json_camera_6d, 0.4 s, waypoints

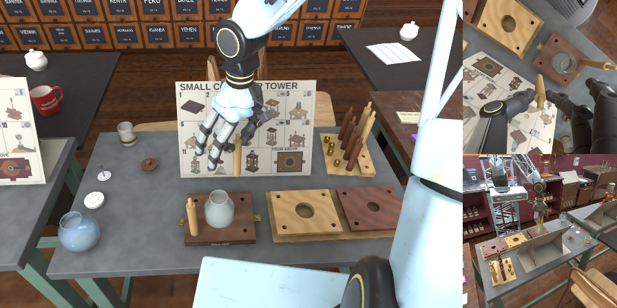R 15 -31 789, -1 71 70, -82 39 -41, 15, tips 0 -20 175, 30 95 176, 0 18 177, -30 94 176. Camera 765, 1 -70 -71
{"arm": {"position": [0.015, -0.031, 0.789], "rotation": [0.569, 0.585, -0.578, -0.822, 0.393, -0.412], "gripper": 0.015, "thumb": [0.000, -0.020, 0.175], "index": [0.030, 0.095, 0.176], "middle": [0.000, 0.018, 0.177], "ring": [-0.030, 0.094, 0.176]}}

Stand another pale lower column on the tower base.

{"arm": {"position": [-0.078, 0.012, 0.787], "rotation": [0.544, 0.594, -0.593, -0.839, 0.380, -0.389], "gripper": 0.001, "thumb": [0.000, 0.001, 0.165], "index": [0.030, 0.095, 0.176], "middle": [0.000, -0.015, 0.161], "ring": [-0.030, 0.094, 0.176]}}
